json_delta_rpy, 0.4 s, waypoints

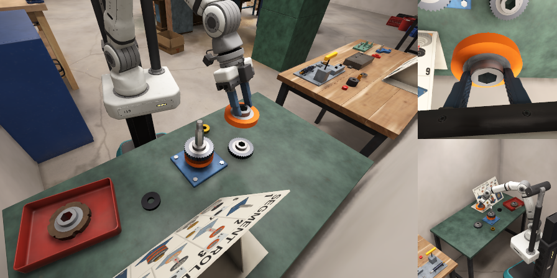R 581 278 240, 40 21 -89, -45 89 0, 45. Camera 955 -1 569, -63 30 -71, 38 92 5

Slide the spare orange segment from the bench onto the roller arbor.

{"arm": {"position": {"x": -22.9, "y": -88.1, "z": 17.8}, "rotation": {"roll": -0.1, "pitch": -0.2, "yaw": -1.3}, "grip": 0.32}}
